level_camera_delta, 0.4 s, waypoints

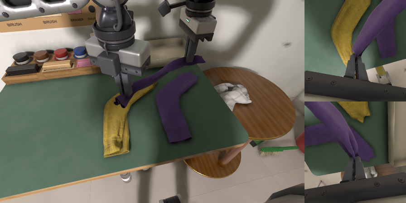R 113 245 404, 0 100 0, -23 0 97, 4. L -64 245 256, -1 100 0, 94 1 -35, 4. Base. Head -15 48. Camera 1149, 0 74 67, 100 0 0

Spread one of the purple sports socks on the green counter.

R497502514500485500502 L518502493500485500502 B500500500
